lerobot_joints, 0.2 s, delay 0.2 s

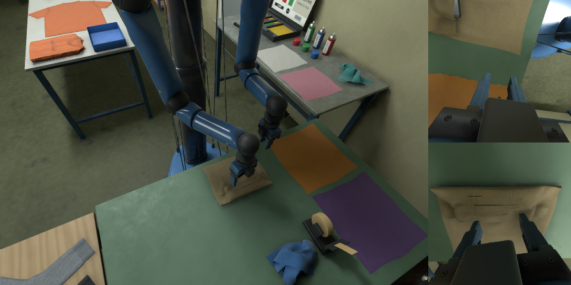R joints -28 14 82 1 -96 18, 471 -6 210, -1 1 -100, 17 -99 -1, 70. L joints -8 -10 113 0 -102 -81, 366 173 227, 0 0 -100, -100 -1 0, 34. Torso joints 800. Base. Camera 834 -309 1007, -56 27 -78, 42 91 2
{"right_j1.pos": -27.8, "right_j2.pos": 14.1, "right_j3.pos": 81.8, "right_j4.pos": 0.7, "right_j5.pos": -96.0, "right_j6.pos": 18.0, "right_grip.pos": 74, "left_j1.pos": -8.5, "left_j2.pos": -10.4, "left_j3.pos": 113.0, "left_j4.pos": 0.1, "left_j5.pos": -102.5, "left_j6.pos": -80.9, "left_grip.pos": 36, "t1.pos": 799.7, "forward.pos": 0.0, "left.pos": 0.0, "turn_left.pos": 0.0}

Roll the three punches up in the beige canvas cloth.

{"right_j1.pos": -26.6, "right_j2.pos": 9.3, "right_j3.pos": 88.5, "right_j4.pos": 0.7, "right_j5.pos": -98.0, "right_j6.pos": 2.5, "right_grip.pos": 70, "left_j1.pos": -9.7, "left_j2.pos": -10.7, "left_j3.pos": 113.0, "left_j4.pos": 0.1, "left_j5.pos": -102.3, "left_j6.pos": -79.7, "left_grip.pos": 36, "t1.pos": 799.7, "forward.pos": 0.0, "left.pos": -0.1, "turn_left.pos": 0.0}
